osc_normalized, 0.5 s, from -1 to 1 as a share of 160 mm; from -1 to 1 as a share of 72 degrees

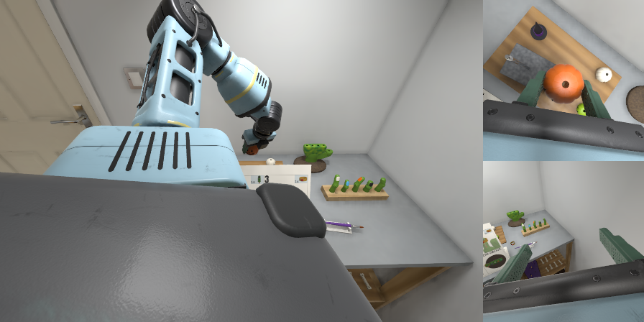R 435 -140 506, 70 64 -31, 71 -66 23, 110. L 302 660 197, -9 50 -86, 98 18 0, 57. Head 75 38. Camera 105 84 606, 20 76 -62, 97 -26 0

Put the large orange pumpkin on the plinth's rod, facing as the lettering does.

[0.000, 0.000, 0.000, 0.000, 0.000, 0.000, -1.00, -0.217, -0.061, 0.149, 0.000, -0.004, 0.276, 0.15, 0.000, 0.000]
